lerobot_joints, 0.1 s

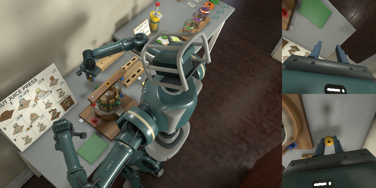R joints 83 5 -104 57 -88 74 -49, 551 -22 98, 1 -1 -100, 98 19 0, 27. L joints 110 101 -110 129 -93 92 -126, 291 410 215, 2 0 -100, -42 91 0, 46. Torso joints 455. Base. Camera -175 659 1395, 26 -50 -82, -80 -59 11
{"right_j1.pos": 83.2, "right_j2.pos": 4.7, "right_j3.pos": -104.2, "right_j4.pos": 56.6, "right_j5.pos": -88.3, "right_j6.pos": 74.4, "right_j7.pos": -48.7, "right_grip.pos": 25, "left_j1.pos": 110.4, "left_j2.pos": 100.7, "left_j3.pos": -109.7, "left_j4.pos": 129.2, "left_j5.pos": -93.2, "left_j6.pos": 92.0, "left_j7.pos": -126.3, "left_grip.pos": 42, "t1.pos": 454.6, "forward.pos": 0.0, "left.pos": 0.0, "turn_left.pos": 0.0}

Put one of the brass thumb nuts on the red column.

{"right_j1.pos": 88.8, "right_j2.pos": 5.6, "right_j3.pos": -102.0, "right_j4.pos": 65.8, "right_j5.pos": -86.4, "right_j6.pos": 79.1, "right_j7.pos": -41.2, "right_grip.pos": 17, "left_j1.pos": 110.4, "left_j2.pos": 100.8, "left_j3.pos": -109.6, "left_j4.pos": 129.2, "left_j5.pos": -93.2, "left_j6.pos": 92.0, "left_j7.pos": -126.2, "left_grip.pos": 42, "t1.pos": 454.7, "forward.pos": -0.1, "left.pos": 0.0, "turn_left.pos": 0.0}
